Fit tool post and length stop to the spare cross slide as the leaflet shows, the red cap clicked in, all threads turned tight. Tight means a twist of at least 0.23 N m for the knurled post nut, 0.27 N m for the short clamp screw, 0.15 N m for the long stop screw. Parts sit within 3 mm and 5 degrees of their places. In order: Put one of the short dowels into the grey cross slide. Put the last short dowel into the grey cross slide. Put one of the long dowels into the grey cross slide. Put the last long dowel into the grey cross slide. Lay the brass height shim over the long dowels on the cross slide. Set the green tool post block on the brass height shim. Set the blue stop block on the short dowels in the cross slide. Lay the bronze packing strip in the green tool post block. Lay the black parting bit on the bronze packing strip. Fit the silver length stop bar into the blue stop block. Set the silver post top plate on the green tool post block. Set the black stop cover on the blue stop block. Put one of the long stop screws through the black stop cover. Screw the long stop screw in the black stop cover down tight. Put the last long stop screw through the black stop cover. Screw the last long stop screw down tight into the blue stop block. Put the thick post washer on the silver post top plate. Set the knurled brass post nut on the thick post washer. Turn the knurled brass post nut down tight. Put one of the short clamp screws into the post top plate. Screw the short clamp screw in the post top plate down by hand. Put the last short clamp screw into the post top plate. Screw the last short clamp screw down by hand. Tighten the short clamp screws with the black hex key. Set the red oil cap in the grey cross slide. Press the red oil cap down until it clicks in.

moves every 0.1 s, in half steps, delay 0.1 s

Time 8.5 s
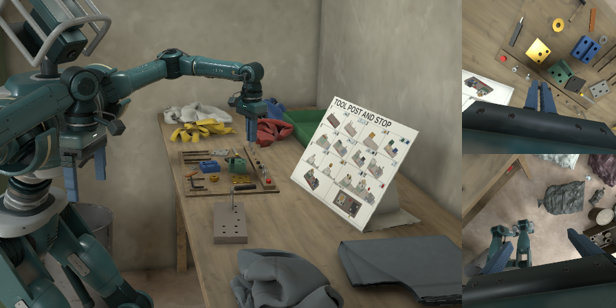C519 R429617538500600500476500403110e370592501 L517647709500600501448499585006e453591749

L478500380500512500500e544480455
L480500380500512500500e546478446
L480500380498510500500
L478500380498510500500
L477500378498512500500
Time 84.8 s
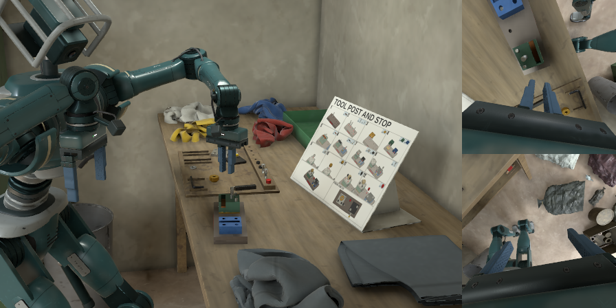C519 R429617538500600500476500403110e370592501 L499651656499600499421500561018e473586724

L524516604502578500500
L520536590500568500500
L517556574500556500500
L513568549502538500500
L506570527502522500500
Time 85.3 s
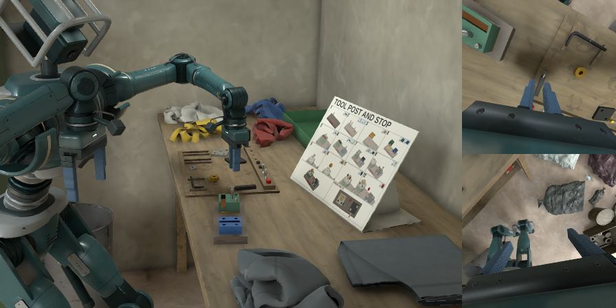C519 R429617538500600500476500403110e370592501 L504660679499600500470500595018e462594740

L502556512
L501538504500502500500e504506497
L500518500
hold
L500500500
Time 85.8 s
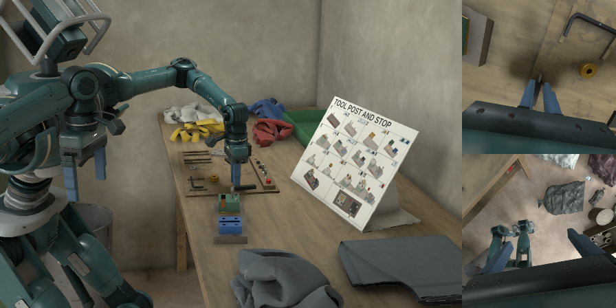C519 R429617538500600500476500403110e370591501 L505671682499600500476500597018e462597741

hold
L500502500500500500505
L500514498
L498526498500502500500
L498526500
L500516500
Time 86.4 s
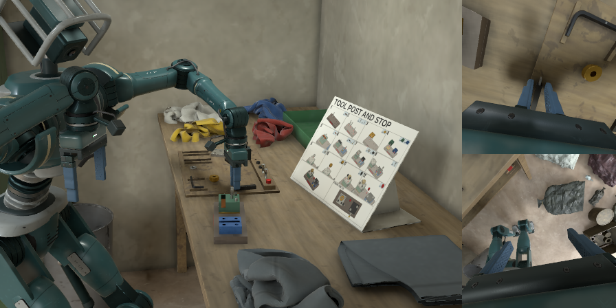C519 R429617538500600500476500403110e370591501 L504675682499600500477500597023e463598741

L500506500
hold
hold
L500500500500500500477
hold
hold
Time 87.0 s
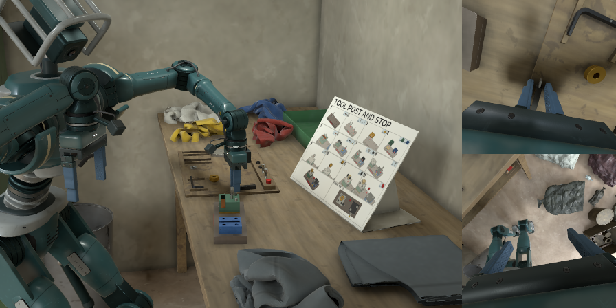C519 R429617538500600500476500403110e370591501 L504676682499600500477500597020e463599740

hold
hold
hold
L500498500
L500492500
L500478500
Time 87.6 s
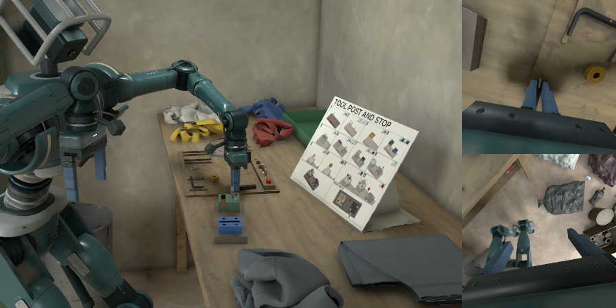C519 R429617538500600500476500403110e370591501 L504676682499600500477500597011e463599740

L500466500
L499446496500496500500
L498426488500492500500
L498418472500482500500
L496422448500466500500e520464471
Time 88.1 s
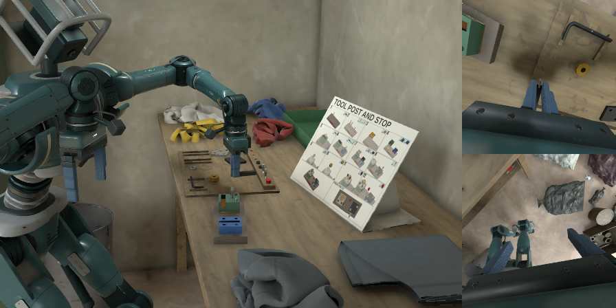C519 R429617538500600500476500403110e370591501 L504662680499600500472500596011e462596741

L494440424500448500500e535460448
L493460404500432500500
L494482392500424500500
L493494388500422500500
L493498388500422500500
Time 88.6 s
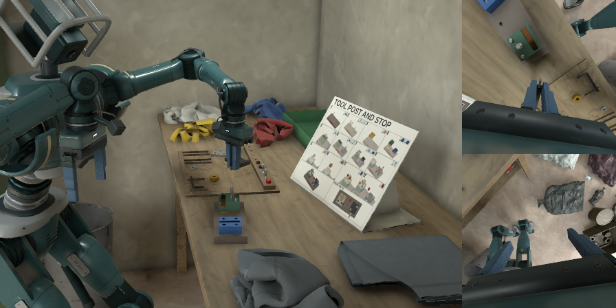C519 R429617538500600500476500403110e370592501 L503651656499600501425499566011e471587727

L493500386498420498500
L493504388498420498500e528486403
L493508390498420498500e521488398
L493520400500428498500e516500403
L495538416500442500500e510514420
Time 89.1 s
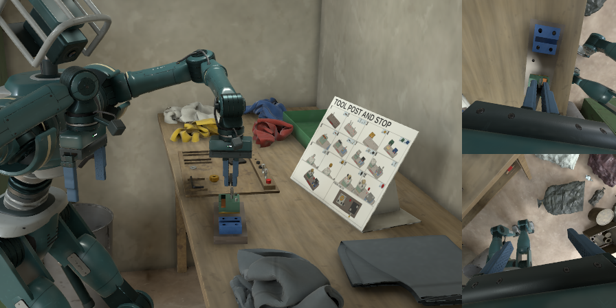C519 R429617538500600500476500403110e370591501 L500652626499600500400499499011e480584700

L497548440498458500500
L497554468498476500500
L500548490500490498500
L502540498
L500526500
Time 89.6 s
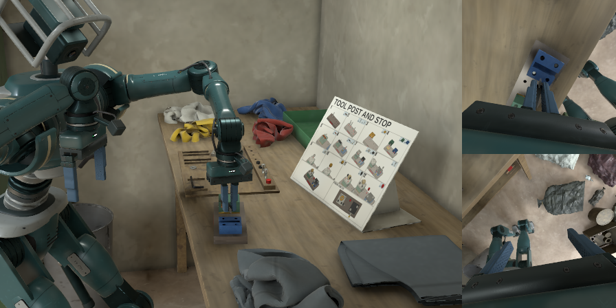C519 R429617538500600500476500403110e370592501 L500664615500600500404500472011e482590686

L500512502
hold
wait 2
L500498502
L501496504
L501498504
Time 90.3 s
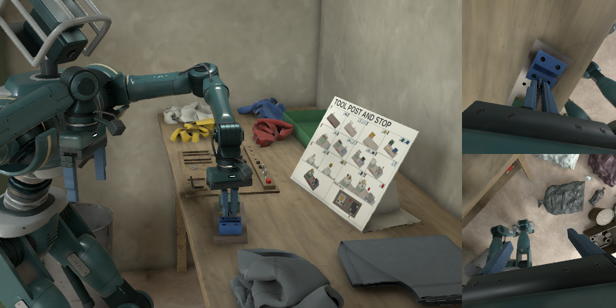C519 R429617538500600500476500403110e370592501 L500667615500600500404500472011e483591686

L501498506
L503500508
L503500508500502500500
L497500505500512500500
L488500504500522500500
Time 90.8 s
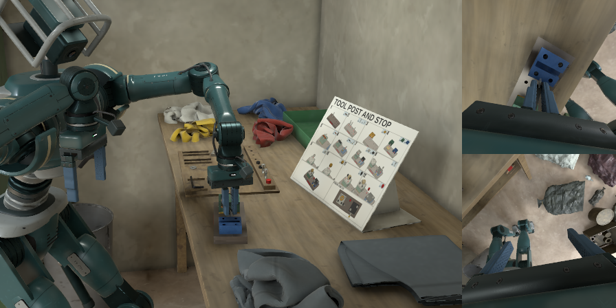C519 R429617538500600500476500403110e370592501 L500667617500600500404500473011e483591687

L485500506502526500500
L485500508502526500500
L488500512502522500500
L492498511500516500500
L495500507
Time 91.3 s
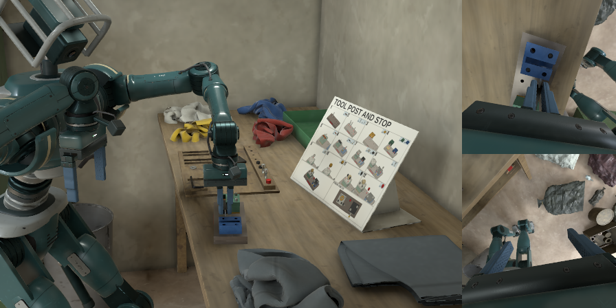C519 R429617538500600500476500403110e370592501 L497667618500600500400500494011e483591689

L498500502500504502500
hold
L500498498500500500500
hold
L500500500
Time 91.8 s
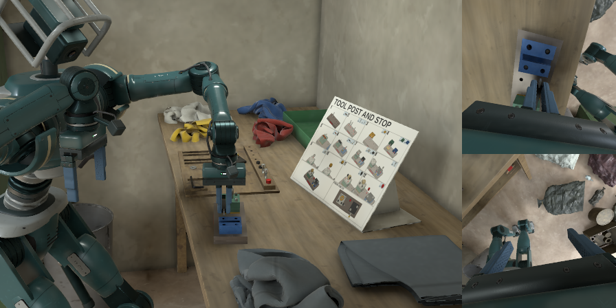C519 R429617538500600500476500403110e370592501 L496667619499600500400499498011e483591690

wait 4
L500502500
hold
L500500500
hold
L499498506
L499500518
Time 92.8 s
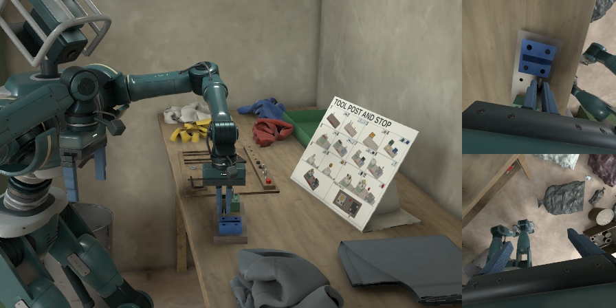C519 R429617538500600500476500403110e370592501 L496667619499600500400499498011e483591691

L500500528
L499500531
L498500529
L499502531
L500504524
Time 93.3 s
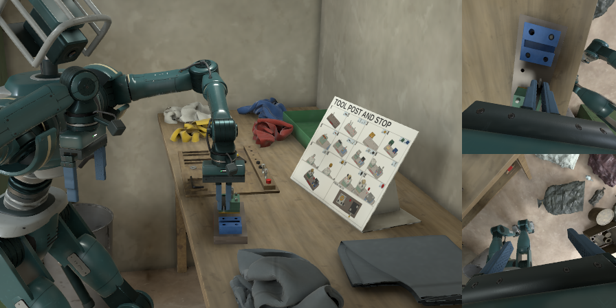C519 R429617538500600500476500403110e370592501 L496667626499600500400499498011e482591697

L500504510
hold
L500502500
hold
hold
L500502500500500500510
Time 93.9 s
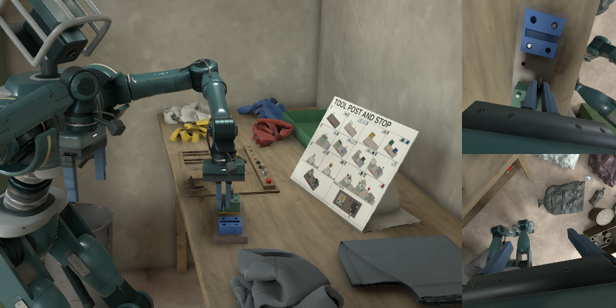C519 R429617538500600500476500403110e370592501 L496668629499600500400499498011e482591700

L500502500500500500509
hold
hold
L500492500
L500478500
L500462502500498500500
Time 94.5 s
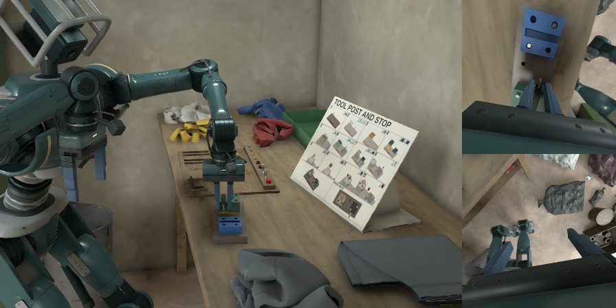C519 R429617538500600500476500403110e370592501 L496667629499600500400499498020e482591700

L499450508500494500500e492468511
L502444526500482500500
L504442552500464500500
L506452578500444500500
L507472600500428500500
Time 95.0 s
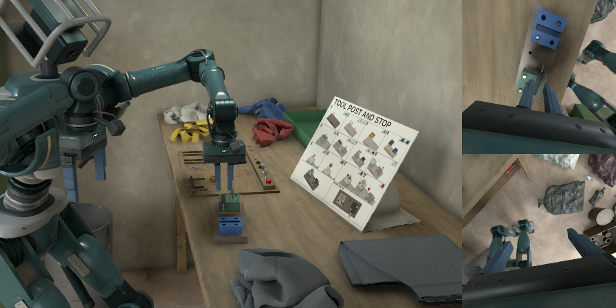C519 R429617538500600500476500403110e370592501 L496654635500600500401500484020e479584706

L509488612500420502500
L508496616500418502500
L508500616500418500500e447504589
L510502616500416500500
L510500616500416500500
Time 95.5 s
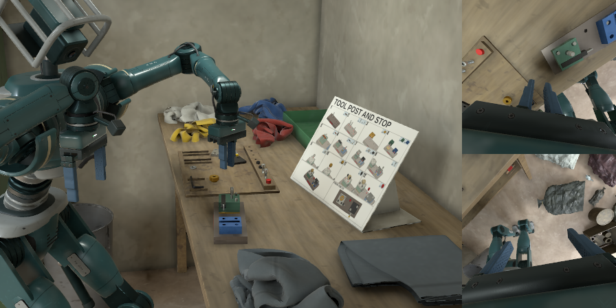C519 R429617538500600500476500403110e370592501 L499650664499600499437499422020e467583732

L510502618502416502500
L508500616502418502500
L508500616502418500500
L510500616502418500500
L510502618500416500500
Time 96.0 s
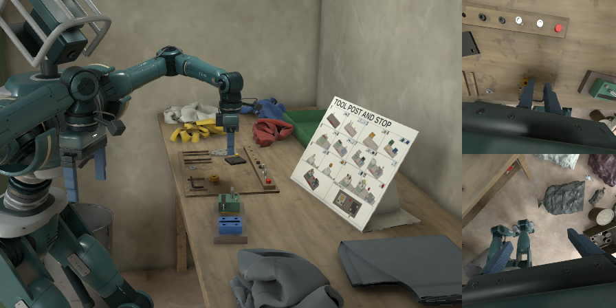C519 R429617538500600500476500403110e370592501 L501650695500600500510500401020e450590751

L510502616500418500500
L510500616502418502500
L509498614502418502500
L509500614502418500500
L508504616502418500500
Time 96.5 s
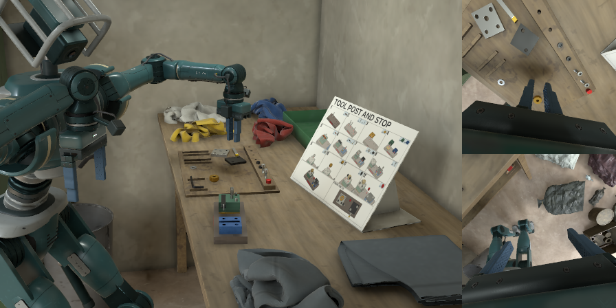C519 R429617538500600500476500403110e370592501 L504650727499600500578500437020e436598759

L510510616502420500500
L508528604500426500500
L508550590502436500500
L506568564502454500500
L504578538502472500500
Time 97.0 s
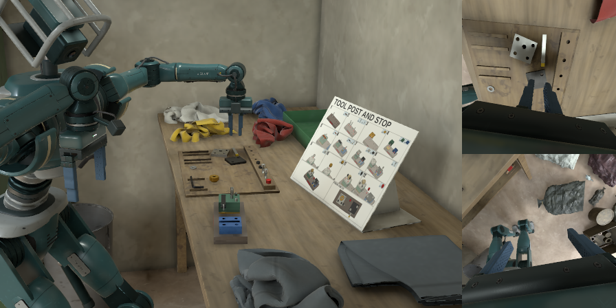C519 R429617538500600500476500403110e370592501 L506656756499600500600501504020e431602761

L503570518502488500500
L501552506500496500500
L502530502
L500512500
hold
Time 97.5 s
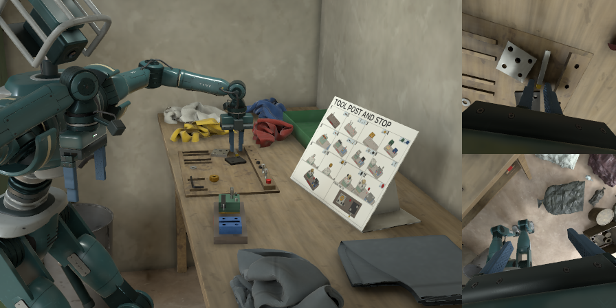C519 R429617538500600500476500403110e370592501 L507672762499600500598501517020e433602761

hold
L500500500
L500506500
L502516500
L502520498
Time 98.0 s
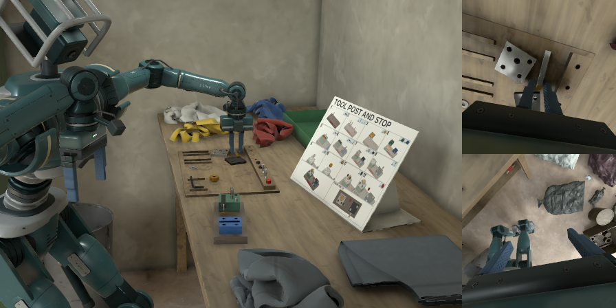C519 R429617538500600500476500403110e370592501 L507673762499600500599501517020e433603761

L502516498
L502508500
L502504500502498500500
hold
L500500500500500500500
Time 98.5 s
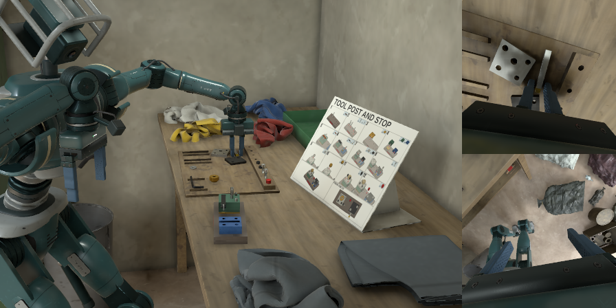C519 R429617538500600500476500403110e370592501 L507676761499600501598501518020e434603760

hold
hold
L498500500500500500480
hold
hold
hold
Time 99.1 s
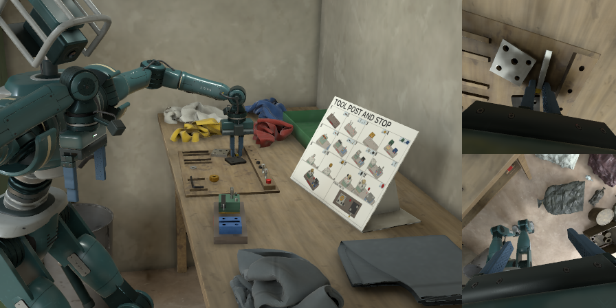C519 R429617538500600500476500403110e370592501 L507676761499600500598501518011e434603760

hold
hold
L502498500
L502494500
L499484494500502500500
L496472484500504500500
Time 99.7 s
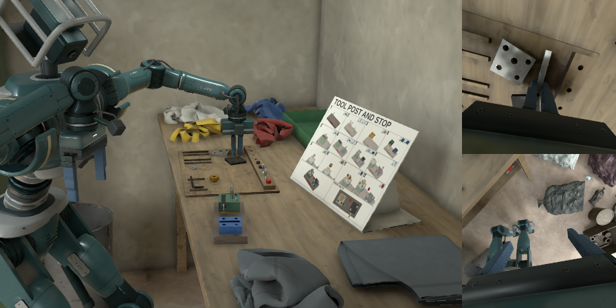C519 R429617538500600500476500403110e370592501 L507675761499600500598501518009e434603760

L492466459500510500500
L487470427500520500500
L481478402500526500500
L479484388500530500500
L478490382498532500500
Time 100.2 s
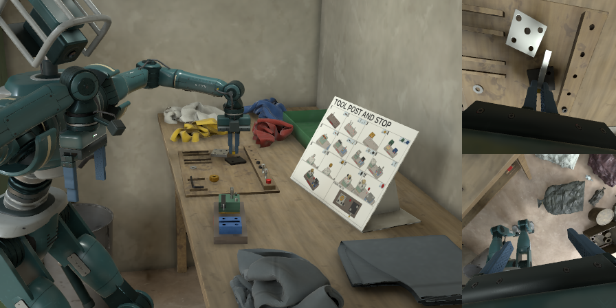C519 R429617538500600500476500403110e370592501 L504668744500600501600500502009e431603761

L475492378498532500500
L475492378498532500500
Re498500500 L477492378498532500500e544478481
L477492378500532502500
L478490382500532500500
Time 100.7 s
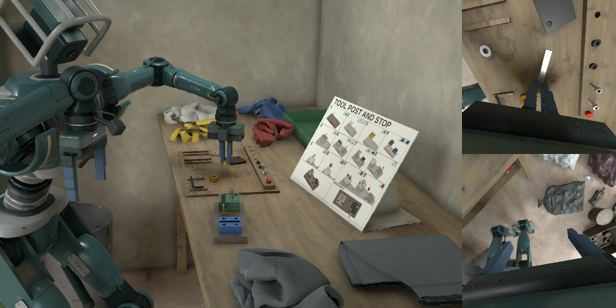C519 R429616538500600500476500403110e370591501 L497666711500600500596500472009e438600759

L476494380498532500500
L476492380498532500500
L478492380500532500500e574470440
L477492378500532500500e578468425
L478492380498530500500e571474422
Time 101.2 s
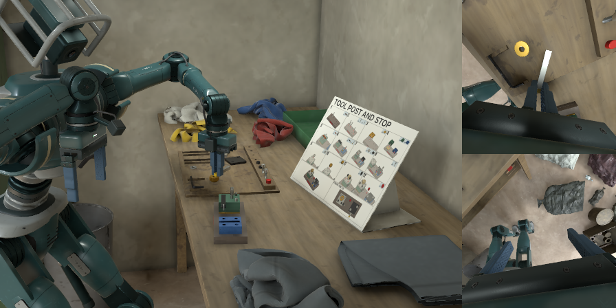C519 R429617538500600500476500403110e370592501 L490664679500600501583501444009e456593746

L476492380498532500500e568482415
L478492380498532500500e564480401
L477492378500532500500e559484394
L477490378500532500500e550490391
L476492380498532500500e538492393
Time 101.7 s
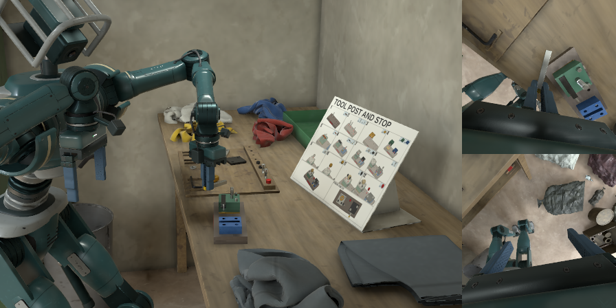C519 R429617538500600500476500403110e370591501 L484662646499600501563501422009e474587721

L476492380498532498500
L476492380500532498500
L478498384500530500500
L479508392498528500500
L483520414498524500500
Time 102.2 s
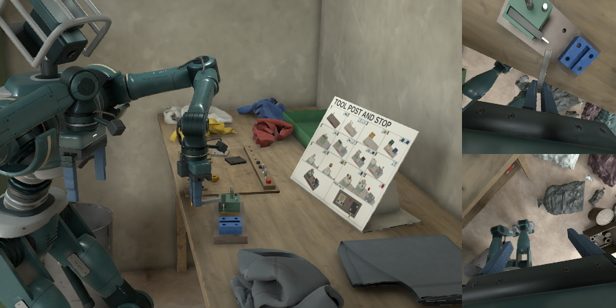C519 R429617538500600500476500403110e370592501 L477661614499600501538501407009e482587690

L490532445498516500500
L498538472
L501534492500502498500
L500524500
hold
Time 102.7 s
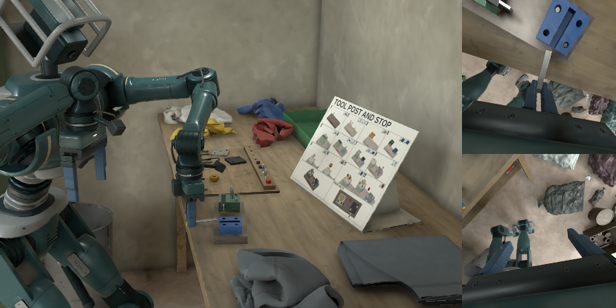C519 R429617538500600500476500403110e370592501 L475669603499600500528500404009e482593676

hold
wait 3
L502498500
hold
hold
L500500500
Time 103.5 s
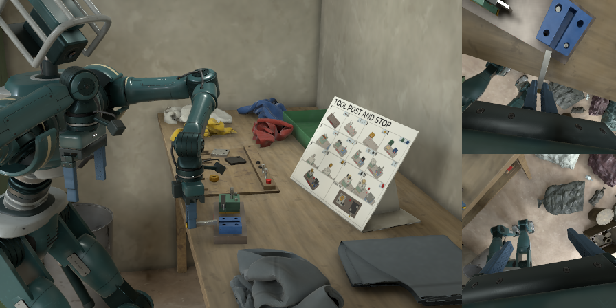C519 R429617538500600500476500403110e370592501 L475670604500600500528500404009e482593676

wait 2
L504500499
L510500497500498500500
L509500495
L508500497500502500500
L505500505500512500500
L504500512500522500500
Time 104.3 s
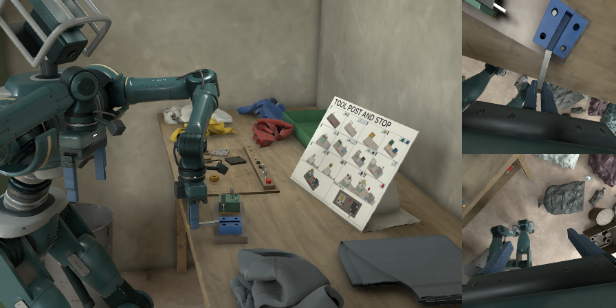C519 R429617538500600500476500403110e370592501 L477670603500600500528500404009e482594675

L504500516500526500500
L504500516500526500500
L508500515500522500500
L510498511500516500500
L507498507500508500500
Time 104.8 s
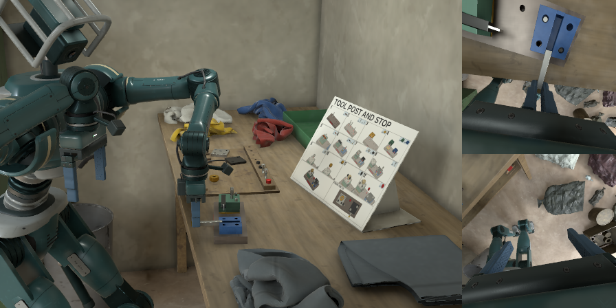C519 R429617538500600500476500403110e370592501 L479670606499600500507500400009e482594679

hold
hold
hold
L514500500
L527500502
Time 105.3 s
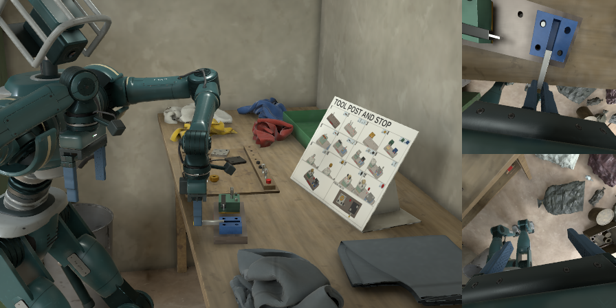C519 R429617538500600500476500403110e370592501 L479670607499600499503499400009e483594680

L531500501
L531500501
L531502501
L529502502
L516504502
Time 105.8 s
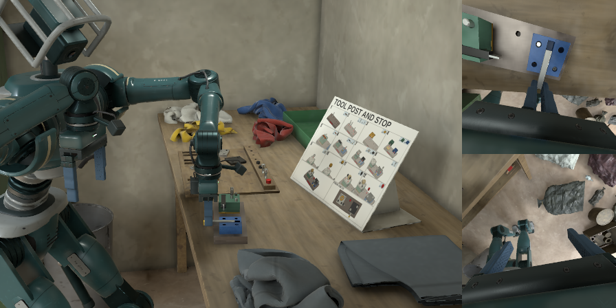C519 R429617538500600500476500403110e370592501 L487670607499600499503499400009e483595681

L506504501
hold
L500502500
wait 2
L500502500500500500540
L500502500500500500540
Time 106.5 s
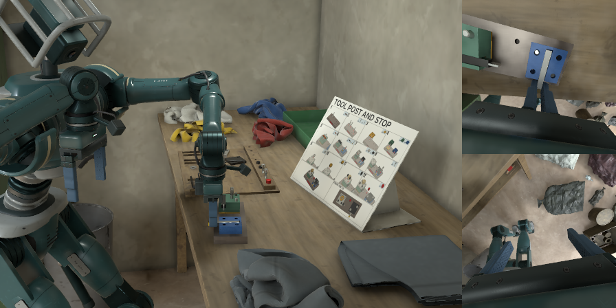C519 R429617538500600500476500403110e370592501 L489670607500600500503500400009e483596680

L500500500500500500540
L500498500500500500540
L500498500500500500536
L500500500
hold
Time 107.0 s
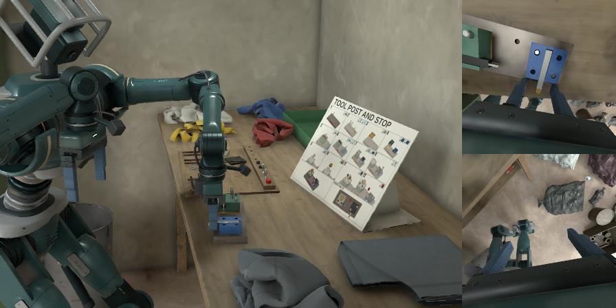C519 R429617538500600500476500403110e370592501 L489670608500600500503500400051e483596680

hold
hold
hold
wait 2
L500488502
L499472508
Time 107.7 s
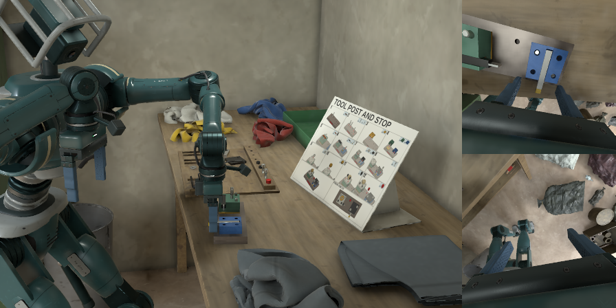C519 R429617538500600500476500403110e370592501 L489670608500600500503500400069e483596680

L500458528500502500500
L501454559e497462561
L501462587500502500500e495468584
L502478605500504500500e489484603
L502492617500506502500e481494614
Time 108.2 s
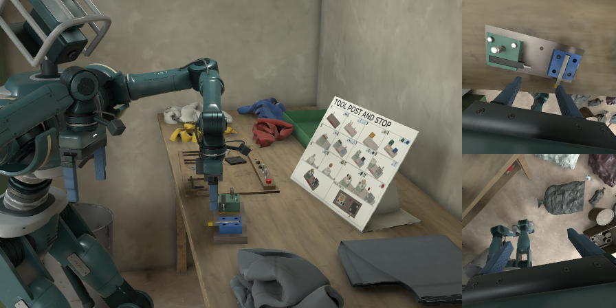C519 R429617538500600500476500403110e370591501 L489660622500600499502499400069e482589693

L502498621
L502500619502504500500
L502502619502504500500
L502500619502504500500
L502500619500504502500
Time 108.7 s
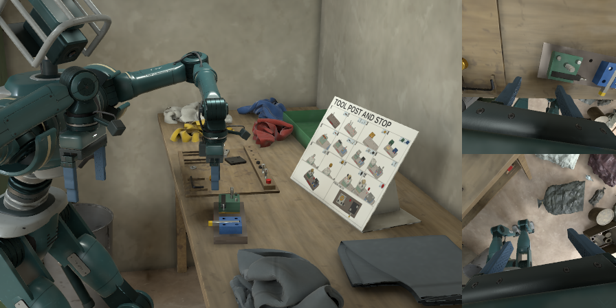C519 R429617538500600500476500403110e370592501 L490660654500600500497500400069e474589723

L502500619500504502500e429512594
L502502619502504500500e424512584
L502500619502506500500
L502500617
L502500617502504500500
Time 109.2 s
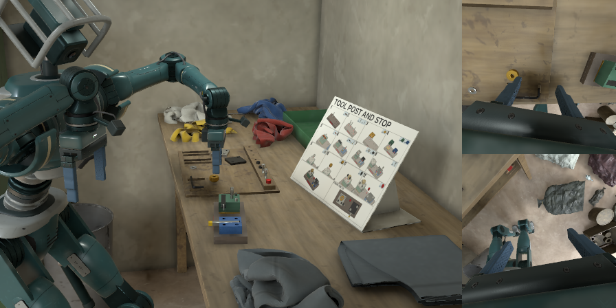C519 R429617538500600500476500403110e370592501 L491660686500600499493499400069e454594748

L502500621502504500500
L502500617500504502500
L502502619500504500500
L502502619502506500500
L502500619
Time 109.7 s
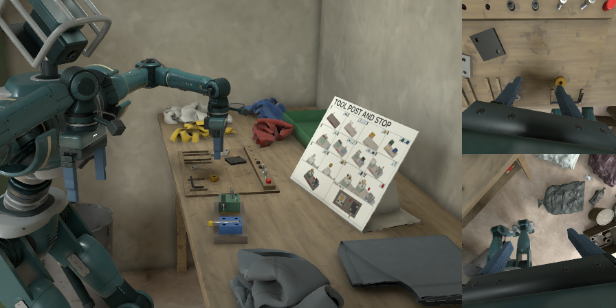C519 R429617538500600500476500403110e370592501 L491660719500600499489499401069e431602761

L504500619502504500500
L502500619500504500500
L502504617500504500500
L502512617502506500500e478512501
L502526603e490508502
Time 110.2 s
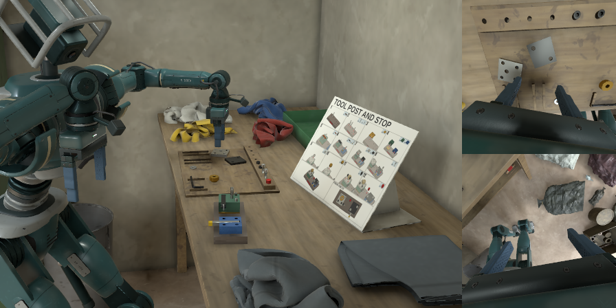C519 R429617538500600500476500403110e370592501 L492660751500600499485499401069e419606765

L502544581502504500500e500502500
L502550552e504500499
L502544524e504500499
L501528506
L500512500
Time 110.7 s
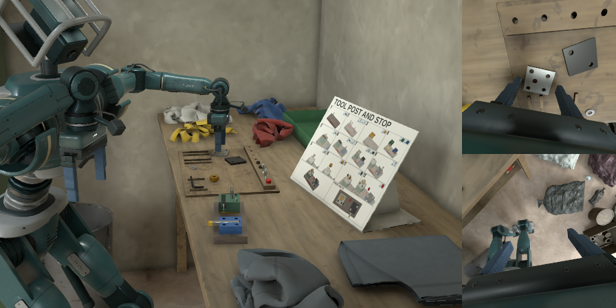C519 R429617538500600500476500403110e370592501 L492671766499600500483500402069e418607765

hold
hold
L500512500
L502524500
L502522500
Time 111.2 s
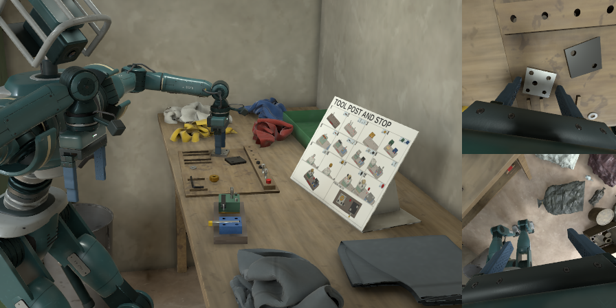C519 R429617538500600500476500403110e370592501 L492674766500600500483500402069e418607765

L500514500
L500506500
L500502500
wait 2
L500500500500498500460
L500500500500498500460
